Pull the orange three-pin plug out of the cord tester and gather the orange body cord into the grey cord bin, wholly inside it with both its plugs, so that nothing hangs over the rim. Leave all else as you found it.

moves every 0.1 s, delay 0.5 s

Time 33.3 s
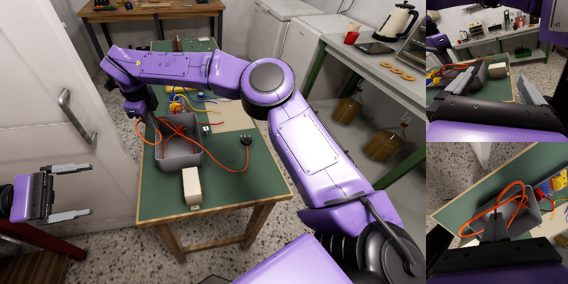C548 R448608365505599513515487598004e522550326 L426601304594517529521540411094e373553213

R504509504498496497500
R508517508496492494500
R514524511494489492500
R521532513492487491500
R527536514492486492500
R531539513492486493500
R531540513493486494500
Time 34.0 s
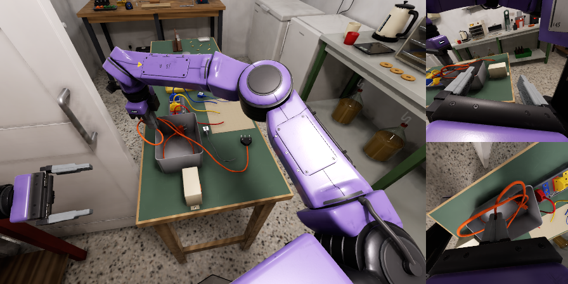C548 R449611366507599511511488599004e521551327 L426601304594517529521540411094e373553213

R529541511495488495500
R524540509496489497500
R520535508497491498500
R516529506498493499500
R511521505499495499500
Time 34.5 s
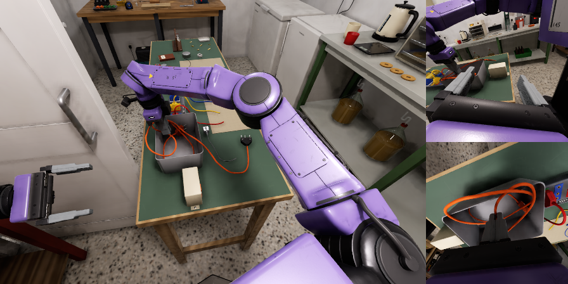C548 R459625372517598503491499600004e521558329 L426601304594517529521540411094e373553213

R507515503499497500522
R504508501
R502504500
hold
hold
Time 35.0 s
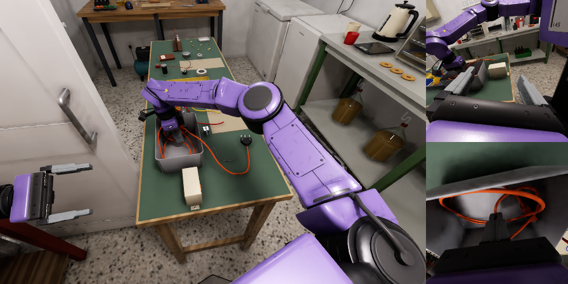C548 R467639375520598501479503598004e525564332 L426601304594517529521540411094e373553213

hold
R500494500
R499486500
R499471500
R498458500
R497442500501501500500
